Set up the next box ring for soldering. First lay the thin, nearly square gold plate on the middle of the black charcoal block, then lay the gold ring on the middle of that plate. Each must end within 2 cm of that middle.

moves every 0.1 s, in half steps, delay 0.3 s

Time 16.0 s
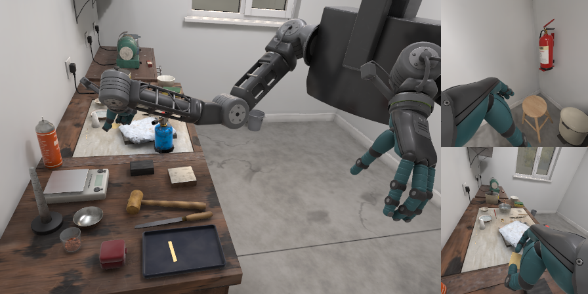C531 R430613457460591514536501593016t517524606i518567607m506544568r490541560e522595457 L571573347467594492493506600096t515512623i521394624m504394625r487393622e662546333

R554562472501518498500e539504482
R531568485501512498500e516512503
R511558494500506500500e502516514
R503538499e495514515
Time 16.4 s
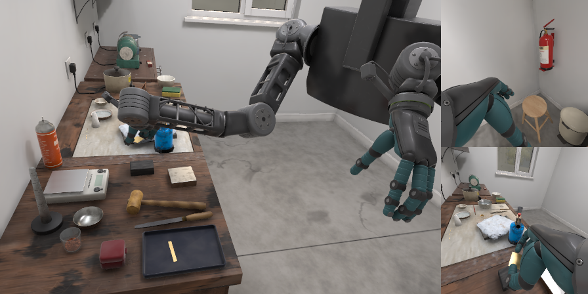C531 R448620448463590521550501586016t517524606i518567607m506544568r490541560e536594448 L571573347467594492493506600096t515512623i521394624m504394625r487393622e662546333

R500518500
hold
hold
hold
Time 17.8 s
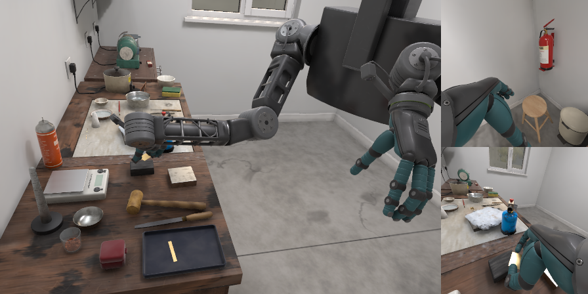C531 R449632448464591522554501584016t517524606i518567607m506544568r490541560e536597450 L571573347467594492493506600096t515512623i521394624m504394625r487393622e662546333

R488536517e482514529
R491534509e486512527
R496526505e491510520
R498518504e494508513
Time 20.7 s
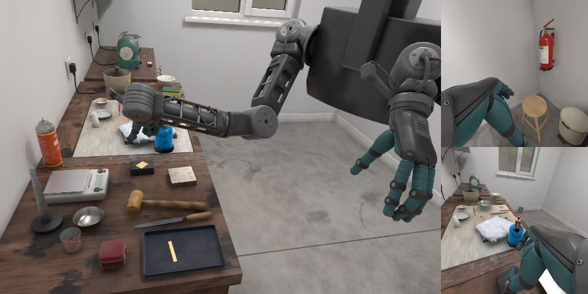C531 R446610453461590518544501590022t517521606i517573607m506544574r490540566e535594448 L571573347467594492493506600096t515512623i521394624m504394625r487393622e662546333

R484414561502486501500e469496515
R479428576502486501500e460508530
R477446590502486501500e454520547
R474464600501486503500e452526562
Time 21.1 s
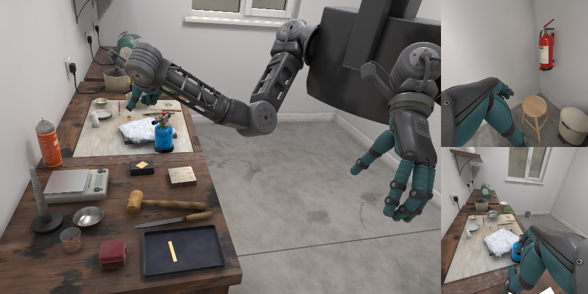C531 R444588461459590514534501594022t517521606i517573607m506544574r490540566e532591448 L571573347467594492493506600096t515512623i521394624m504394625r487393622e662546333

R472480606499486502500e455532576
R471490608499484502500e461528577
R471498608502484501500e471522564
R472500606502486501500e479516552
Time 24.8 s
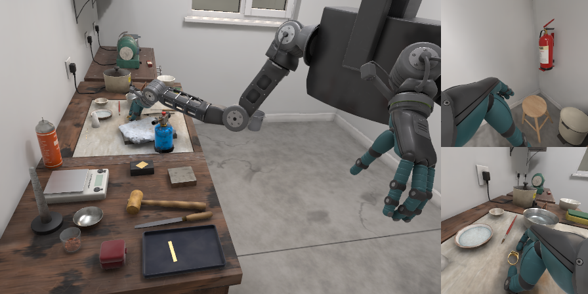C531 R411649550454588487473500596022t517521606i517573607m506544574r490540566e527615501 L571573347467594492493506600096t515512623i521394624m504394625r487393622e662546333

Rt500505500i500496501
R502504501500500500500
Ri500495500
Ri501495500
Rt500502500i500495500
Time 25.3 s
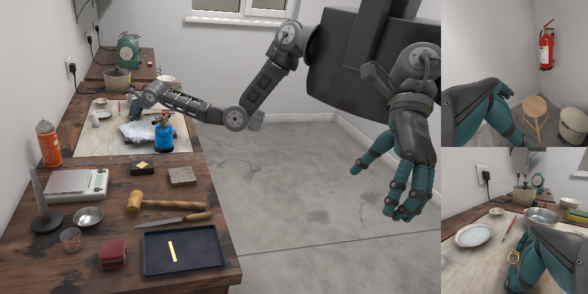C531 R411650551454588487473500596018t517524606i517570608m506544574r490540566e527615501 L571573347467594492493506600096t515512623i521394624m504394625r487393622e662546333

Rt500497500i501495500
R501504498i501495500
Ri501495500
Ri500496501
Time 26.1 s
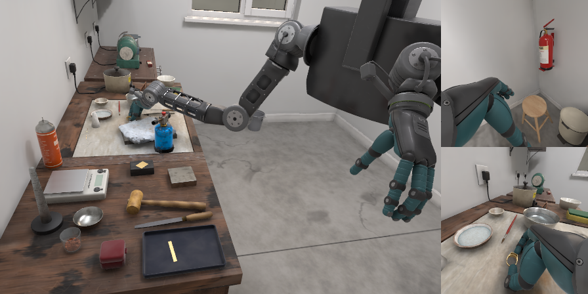C531 R411650551454588487473500596014t517523606i518560608m506544574r490540566e527615501 L571573347467594492493506600096t515512623i521394624m504394625r487393622e662546333

Rt500503500i500498499m500500499r500500499
Rt500505499i500498498m500500497r500500497
hold
Ri501496498m500500497r500500497
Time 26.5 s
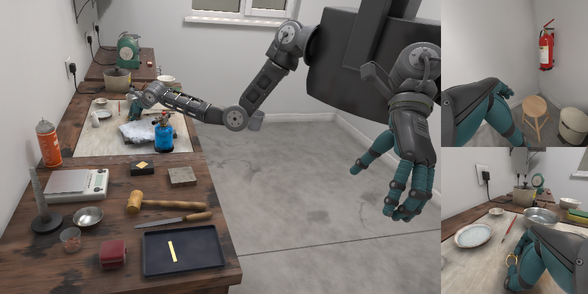C531 R411650550454588487473500596013t517522606i518558608m506544574r490540566e527615501 L571573347467594492493506600096t515512623i521394624m504394625r487393622e662546333

Rm500500497r500500497
Rm500500497
Rm500500497r500500497
hold
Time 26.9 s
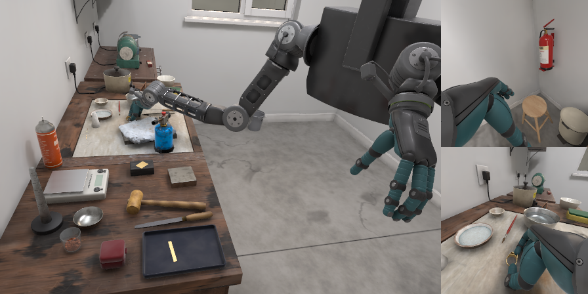C531 R411650550454588487473500596012t518524607i518560608m506544569r490540561e527615501 L571573347467594492493506600096t515512623i521394624m504394625r487393622e662546333

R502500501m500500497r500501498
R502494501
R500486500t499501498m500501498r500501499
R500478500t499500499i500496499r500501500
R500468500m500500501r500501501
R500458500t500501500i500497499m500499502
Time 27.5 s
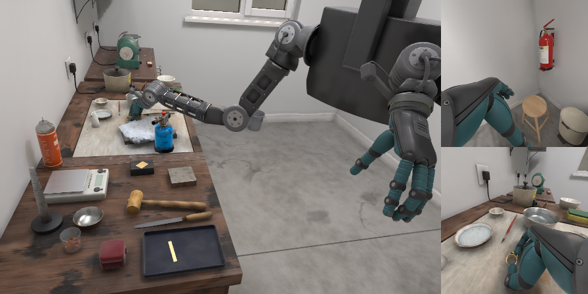C531 R412649550454588487473500596012t517525607i518560608m506544565r490541558e527615501 L571573347467594492493506600096t515512623i521394624m504394625r487393622e662546333

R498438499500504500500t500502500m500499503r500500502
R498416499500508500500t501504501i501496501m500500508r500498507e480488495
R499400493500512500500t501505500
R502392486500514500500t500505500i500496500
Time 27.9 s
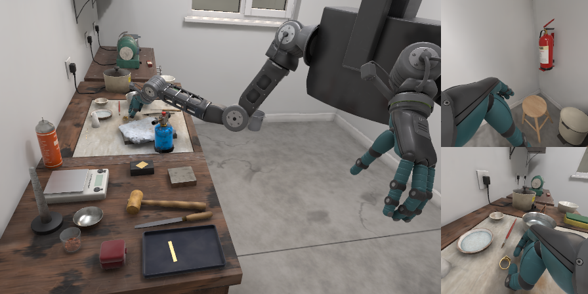C531 R412641550454588487473500596010t517525606i519556607m506544566r490542559e525614500 L571573347467594492493506600096t515512623i521394624m504394625r487393622e662546333

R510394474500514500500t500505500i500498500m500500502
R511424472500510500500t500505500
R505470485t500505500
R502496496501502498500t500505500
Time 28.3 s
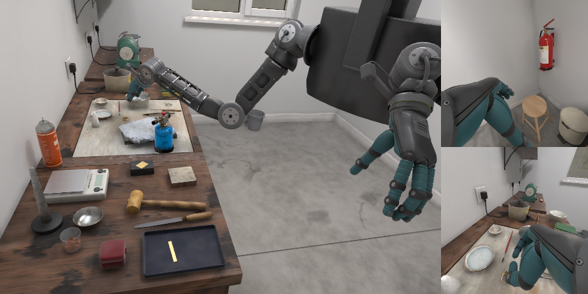C531 R412619548453588492482500598002t517531606i519552608m506544574r490540566e520610496 L571573347467594492493506600096t515512623i521394624m504394625r487393622e662546333

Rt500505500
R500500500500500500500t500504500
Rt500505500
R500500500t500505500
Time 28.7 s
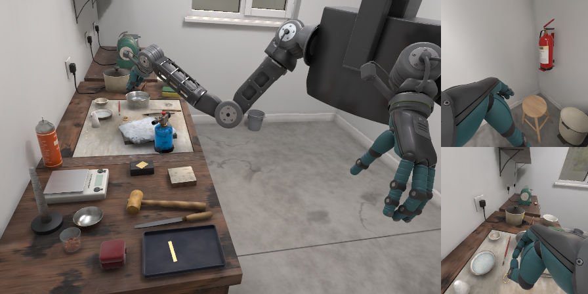C531 R413613545453588494486500599000t517537607i519551608m506543574r490540566e518609494 L571573347467594492493506600096t515512623i521394624m504394625r487393622e662546333

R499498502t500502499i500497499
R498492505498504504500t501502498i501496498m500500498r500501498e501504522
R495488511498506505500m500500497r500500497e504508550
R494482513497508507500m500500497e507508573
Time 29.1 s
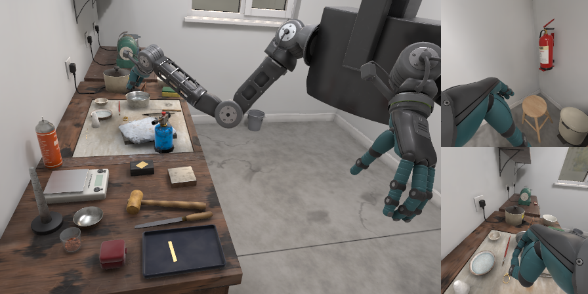C531 R413613545453588494486500599000t517540607i519552609m506543574r490540566e518609494 L571573347467594492493506600096t515512623i521394624m504394625r487393622e662546333

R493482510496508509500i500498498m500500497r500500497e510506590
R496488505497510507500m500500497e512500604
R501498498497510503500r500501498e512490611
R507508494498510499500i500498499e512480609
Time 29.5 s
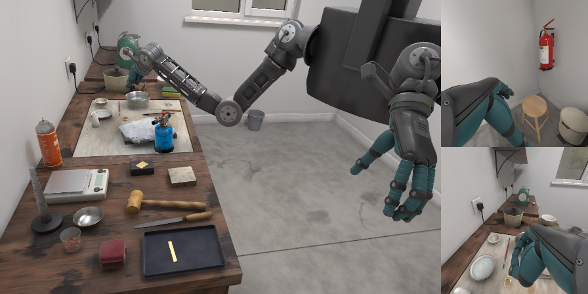C531 R412609547448586495491501600000t518540607i520551608m507543571r490540563e520611509 L571573347467594492493506600096t515512623i521394624m504394625r487393622e662546333

R513518491500508496500t500502499e512472600
R519526491501508492500e510470586
R522526495501508492500e505470566
R518522499501508492500t500501499e503476547
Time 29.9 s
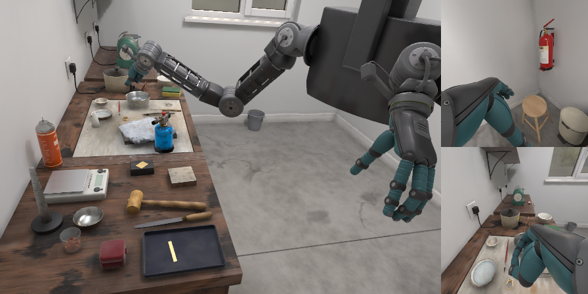C531 R413610546447585498498502600000t518540606i519551608m507544569r490541561e522607531 L571573347467594492493506600096t515512623i521394624m504394625r487393622e662546333

R511514500e501484527
hold
Ri500499499
hold
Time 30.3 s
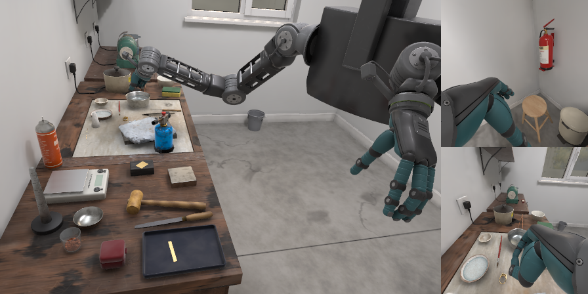C531 R417615545451587502504500600000t517539606i519551608m507543569r490541561e523602542 L571573347467594492493506600096t515512623i521394624m504394625r487393622e662546333

hold
R500516500
R501536498501500498500t500497500i500505500m500500501r500500501
R503556499t499488501i498515501m500500502r500499503
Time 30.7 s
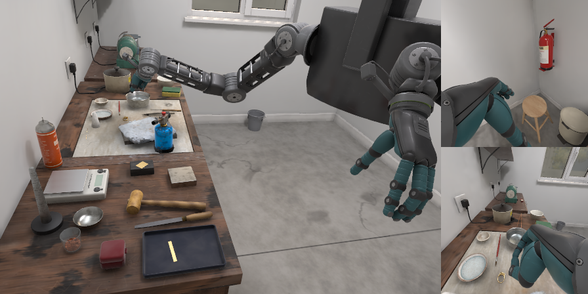C531 R417615545451587502504500600000t517539606i519551608m507543569r490541561e523602542 L571573347467594492493506600096t515512623i521394624m504394625r487393622e662546333

R502566501t499482500i498520500r500499505
R502572501t500485501i498518500m500500502e515514496
R501568498t500490501m500500504e512510497
R501556498t500496500i499504500
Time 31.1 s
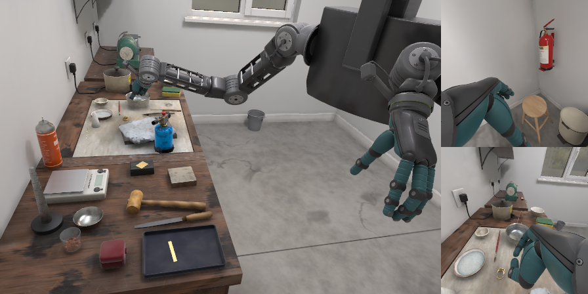C531 R417626545452588502504500600009t517529607i518564608m507543570r490540564e526605541 L571573347467594492493506600096t515512623i521394624m504394625r487393622e662546333

R500540500t500499499
R500522500i500499500
hold
hold
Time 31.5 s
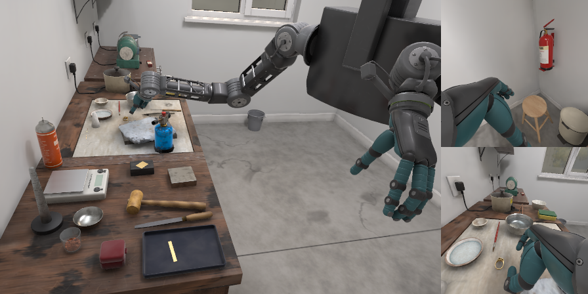C531 R417638545452588502504500600023t517520607i516574608m507543574r490540566e528607540 L571573347467594492493506600096t515512623i521394624m504394625r487393622e662546333

hold
R490508502
R477516503
R467524505500498500500
R463530505
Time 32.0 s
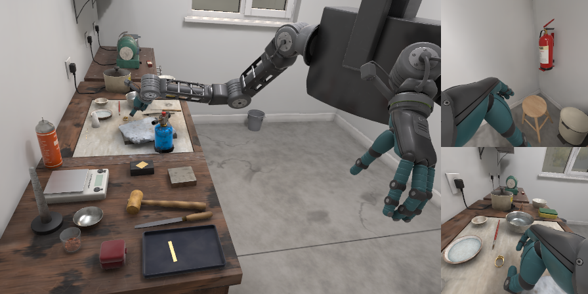C531 R417639545452588502504500600022t517521606i517573608m507543574r490540566e528607539 L571573347467594492493506600096t515512623i521394624m504394625r487393622e662546333

R470534504502498501500
R479534502
R491528500
R498520499
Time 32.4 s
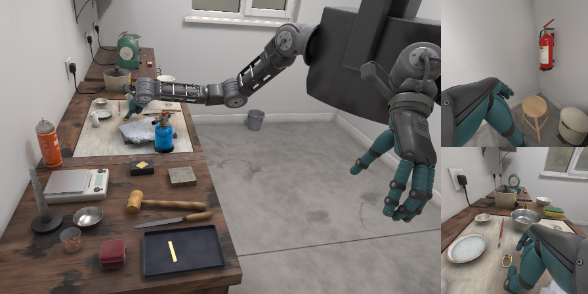C531 R410645547452588502503500600022t517521606i517573608m507543574r490540566e522605536 L571573347467594492493506600096t515512623i521394624m504394625r487393622e662546333

R500510500
hold
hold
R501506498
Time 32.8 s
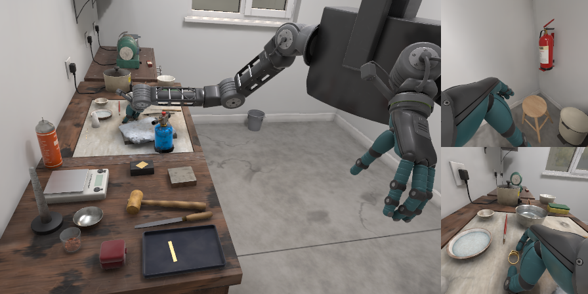C531 R408650547452588502503499600022t517521606i517573607m507543574r490540566e521605534 L571573347467594492493506600096t515512623i521394624m504394625r487393622e662546333

R498504499t500505501i500496501
hold
Ri500495501
Rt500503500i501495500
Ri501495500
Rt500502500i501495500
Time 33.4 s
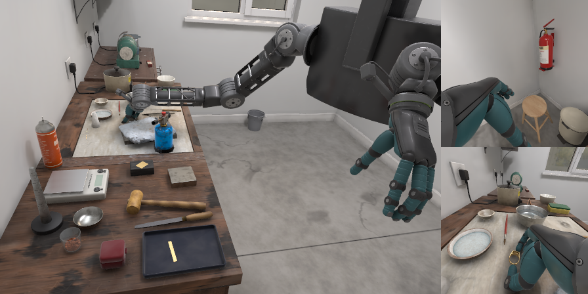C531 R407650547452588502503499600017t517524606i517569608m507543574r490540566e521605534 L571573347467594492493506600096t515512623i521394624m504394625r487393622e662546333

Rt500503500i500495500
Rt500504500i500495500
Rt499501500i500499500
Rt500503498i501497498m500500498r500500498
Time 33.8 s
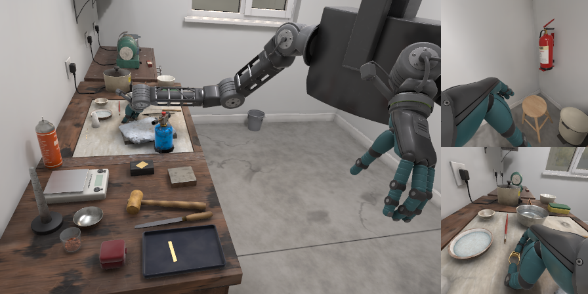C531 R407650547452588502503499600013t518526606i518564608m507543574r490540566e521605534 L571573347467594492493506600096t515512623i521394624m504394625r487393622e662546333

Rm500500497r500500497
Rt500505498i501495498m500500497
Rt499504499m500500497r500500497
Rm500500497r500500497
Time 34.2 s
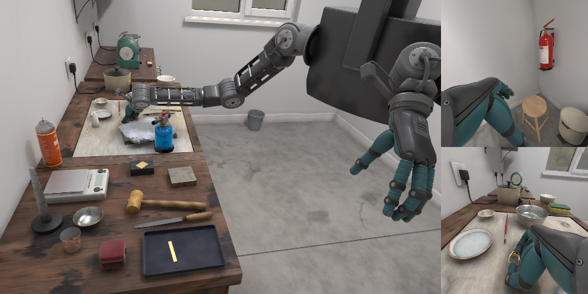C531 R407650547452588502503499600011t518527607i518563608m507543573r490540565e521605534 L571573347467594492493506600096t515512623i521394624m504394625r487393622e662546333

hold
Rm500500497r500501497
R502496501
R502488501m500500497r500501498
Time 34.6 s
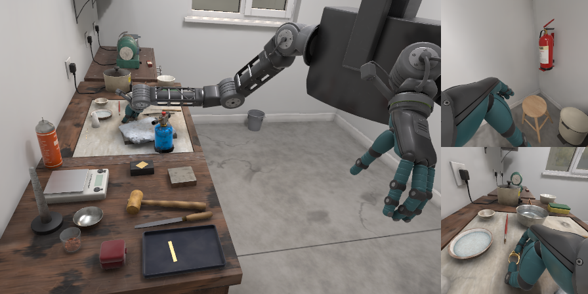C531 R407650547452588502503499600011t519528607i518564608m507544569r490540561e521605534 L571573347467594492493506600096t515512623i521394624m504394625r487393622e662546333

R500482500t499503498i500495499m500501498r500501498
R500476500t499502498i500496499m500501499r500501500
R500464500m500500501r500500501e499492513
R500450500m500500502r500500502e495488515
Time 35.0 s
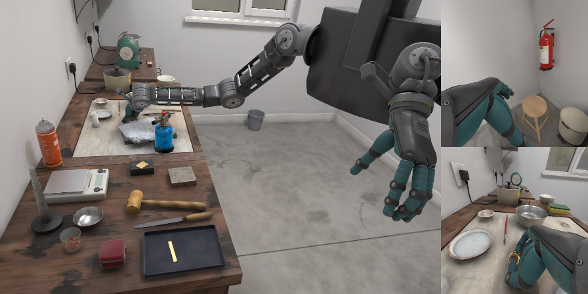C531 R408648547452588502503499600011t518528607i518563608m507544566r490541558e521605534 L571573347467594492493506600096t515512623i521394624m504394625r487393622e662546333

R498428499500502500500e490486513
R499410497498506499500e485484509
R501398492498508499500e480482504
R506392483500508500500e476480500
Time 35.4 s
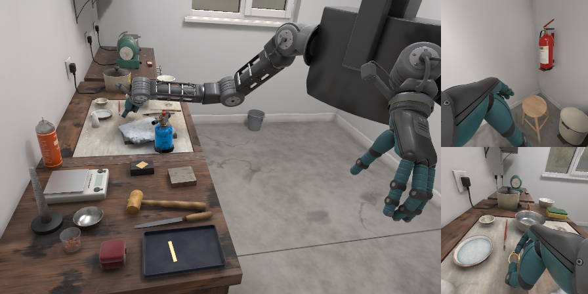C531 R408639547452588502503499600011t518528607i518564608m507544567r490542559e520603537 L571573347467594492493506600096t515512623i521394624m504394625r487393622e662546333

R513396466500508500500e475482493
R520404450500508500500e474484488
R529422432501508498500
R534438421501508498500i501495498
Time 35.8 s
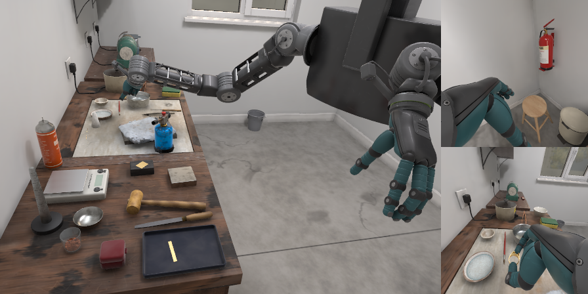C531 R409617544452588504509500600011t518528607i518564608m507544567r490542560e515599537 L571573347467594492493506600096t515512623i521394624m504394625r487393622e662546333

R534460421500508500500t499503498m500500499
R532478424500506500500r500500499e497534413
R532486424500506500500m500500498r500500498e512554361
R538494410500506500500e521548341
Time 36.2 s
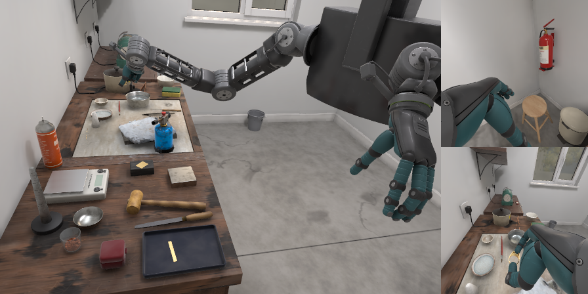C531 R415601529452588507515500599011t518528607i518563608m507544567r490542560e511598531 L571573347467594492493506600096t515512623i521394624m504394625r487393622e662546333

R543498401501508498500e529532348
R546500398501508498500e535518360
R547500396502508501500e539506375
R545500395502508501500e540498386
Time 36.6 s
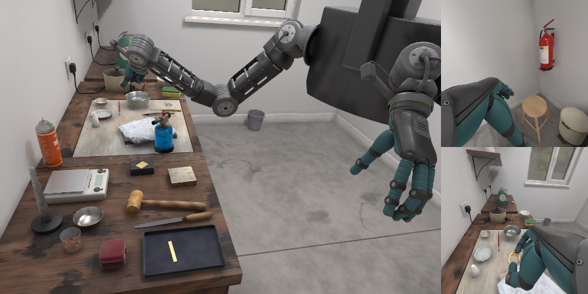C531 R423598512453588509519500598011t517528607i518563609m507544565r490542558e515607501 L571573347467594492493506600096t515512623i521394624m504394625r487393622e662546333

R546500398500508500500e541490394
R546500398500510500500t499502498i500496498m500500501r500500501e544484402
R546504398501510498500e547478409
R546512398501508498500m500500502r500500502e550476419
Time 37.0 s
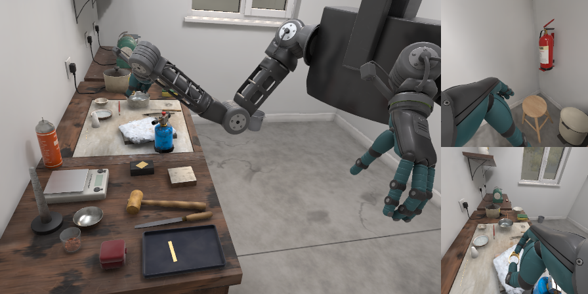C531 R434598487453588512526500597011t517528607i518563609m507544565r490542558e524607475 L571573347467594492493506600096t515512623i521394624m504394625r487393622e662546333

R544522402500508500500e551478431
R542538407500508500500e549484445
R538556416500508500500e541488462
R531576431500508500500e532500482
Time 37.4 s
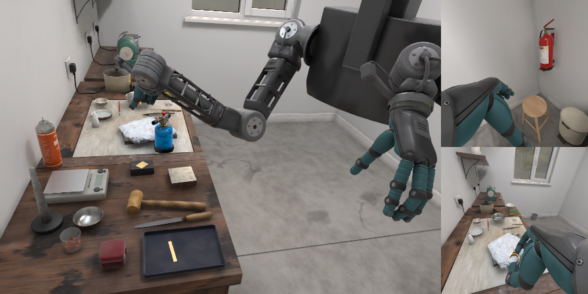C531 R444601465455588516532500595011t517528607i518564608m507544567r490542559e534603458 L571573347467594492493506600096t515512623i521394624m504394625r487393622e662546333

R523590449500508500500e522510501
R514594473500506500500e507518519
R507588490500504500500e498522530
R501568498e491520529
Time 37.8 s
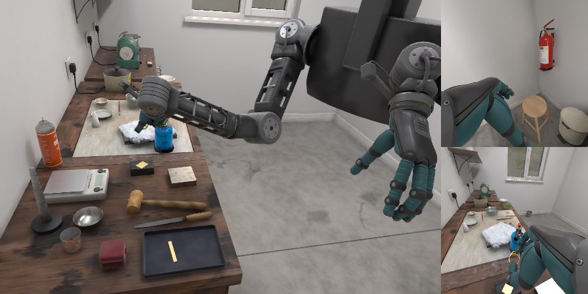C531 R451614451455588518537500593011t517528607i518564608m507544567r490542560e542602453 L571573347467594492493506600096t515512623i521394624m504394625r487393622e662546333

R500546500e492514523
R500522500498500499500e495506511
hold
hold
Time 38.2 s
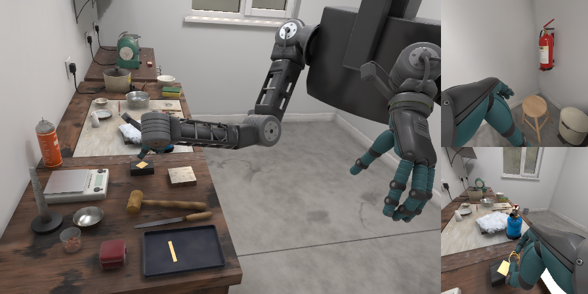C531 R452630449455587520540499592011t517528607i518564608m507544567r490542560e541606459 L571573347467594492493506600096t515512623i521394624m504394625r487393622e662546333

R499500502
R494508504
R485518509e483504512
R480526511e475506522
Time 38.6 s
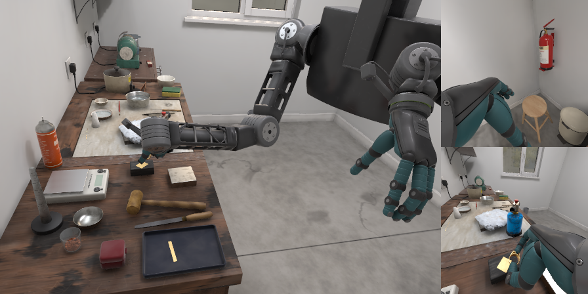C531 R452632449456588520540500592011t517528607i518564608m507544567r490542560e541607459 L571573347467594492493506600096t515512623i521394624m504394625r487393622e662546333

R479532512e473506525
R484534510e477506527
R490532507e480506524
R494524504e485504518
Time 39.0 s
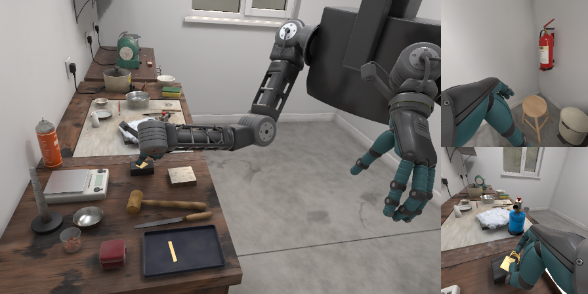C531 R449637451456587520540500592011t517528607i518564608m507544567r490542560e536608463 L571573347467594492493506600096t515512623i521394624m504394625r487393622e662546333

R497514501e491504511
R500508500e495502506
hold
hold
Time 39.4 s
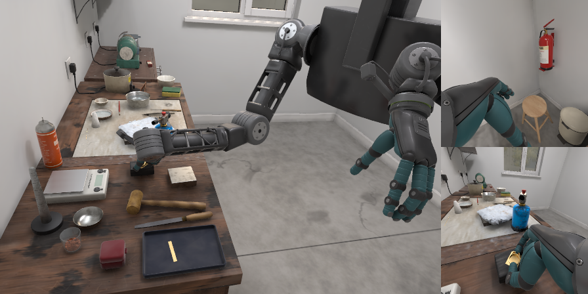C531 R446642452456587520540500592011t517528607i518564608m507544567r490542560e533608467 L571573347467594492493506600096t515512623i521394624m504394625r487393622e662546333

Ri501495499
Rt499504498i501493498
R502504501t500510495i502488495
Rt500510496
Rt500503499i501496499
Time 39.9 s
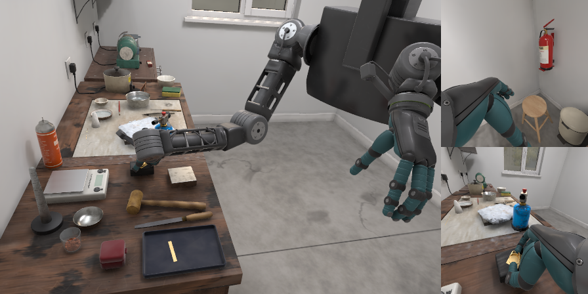C531 R446642452456587520540500592011t518528607i518564608m507544567r490542560e533609468 L571573347467594492493506600096t515512623i521394624m504394625r487393622e662546333

Rt500499500i500501500
Rt500496501i500504500
Rt499495500
Rt499496500i499504500
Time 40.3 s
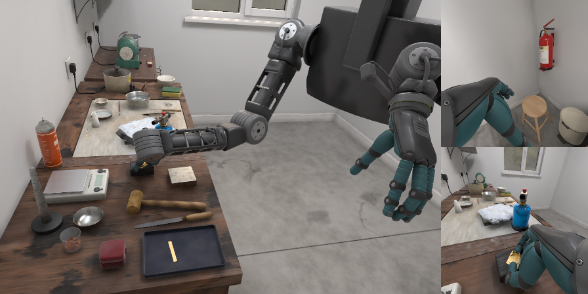C531 R446642452456587519540500592011t518528607i518564608m507544567r490542560e533609468 L571573347467594492493506600096t515512623i521394624m504394625r487393622e662546333

hold
Rt499498500
R503500499i500502501
R503492499
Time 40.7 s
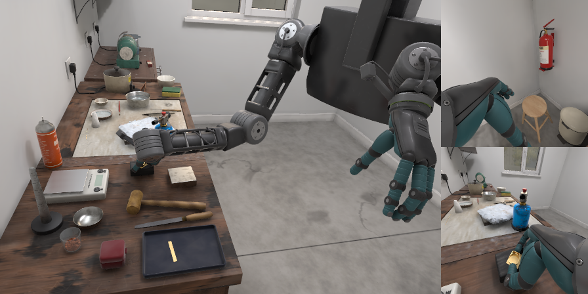C531 R446643452456587519540500592017t518524606i517567607m507544567r490542560e533609468 L571573347467594492493506600096t515512623i521394624m504394625r487393622e662546333

R501480498t498494501i499510501m500500502r500499502e504498491
R498464499t498487508i498515508m500499504r500499504e510492478
R499450497t497488509i498512508m500499505r500499505e513490471
R504434491497500507500i499506507m500500504e519490471
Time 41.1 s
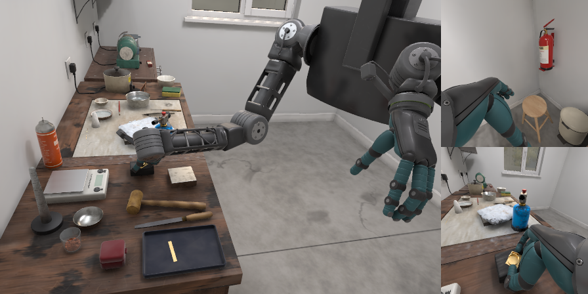C531 R447641452456588519540500592020t517522606i517571608m507544568r490542560e533608467 L571573347467594492493506600096t515512623i521394624m504394625r487393622e662546333

R512426483493500516500t499497503i500503503m500500503e527496475
R518428471490502526500t501498502r500500501e530500483
R523436458488502532500i500502501e527506493
R529446445485500533500e525508498
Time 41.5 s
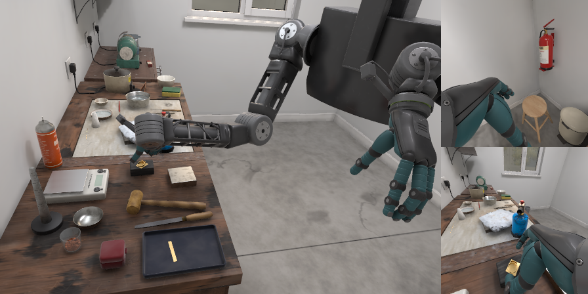C531 R447627450451586517539505592038t514510615i515583617m507544573r490541565e538607461 L571573347467594492493506600096t515512623i521394624m504394625r487393622e662546333

R532458438485500533500e522508501
R530470439487500529500e514508502
R525480450489500524500e507506503
R513490471494500513500e503504503
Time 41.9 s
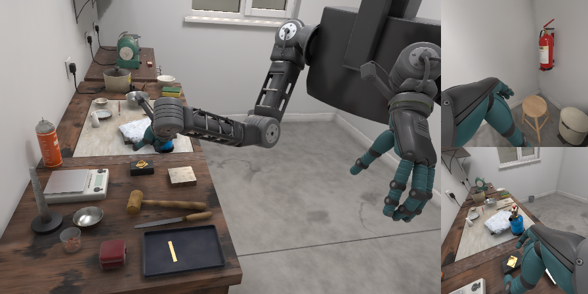C531 R453615438432573509536524590041t515509617i515585618m507543574r490541565e543608460 L571573347467594492493506600096t515512623i521394624m504394625r487393622e662546333

hold
hold
R499500502500500500500
hold
